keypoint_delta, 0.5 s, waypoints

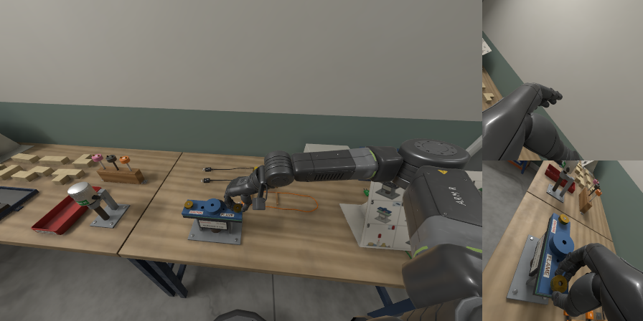R -9 462 322, 0 100 -1, -93 0 37, 20, tips 14 29 124, 24 65 125, 6 64 125, -10 42 56, -22 41 51. L -264 -11 189, 50 8 86, 84 19 -50, 96, tips 15 12 123, 21 -106 124, 4 -106 125, -13 -107 122, -28 -104 102. Base. Head -15 38. Camera 1436, 0 63 78, 100 0 0

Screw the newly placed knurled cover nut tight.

R498501499470499490532499509t505515496i499493498m500495498r499500500l500500500 L500500499 B500500500
